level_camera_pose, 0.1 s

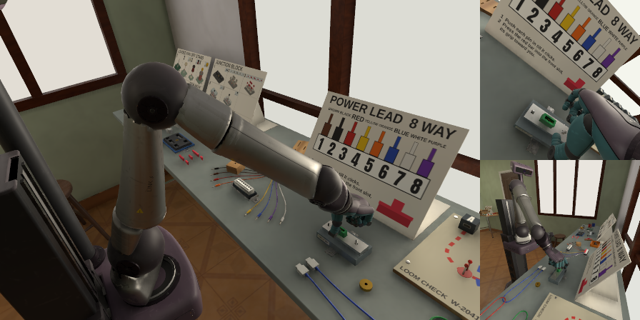R 198 587 554, 0 100 0, 81 0 59, 30, tips 16 16 107, 16 78 107, 6 44 74, -10 40 66, -22 39 60. Base. Camera 650, -7 53 84, 99 12 0
R549647389500600500581500559030t500500500i500500500m500500500r500500500l500500500 B500500500

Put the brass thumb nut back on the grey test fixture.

R550646389500600500581500559030t501500500r500501499
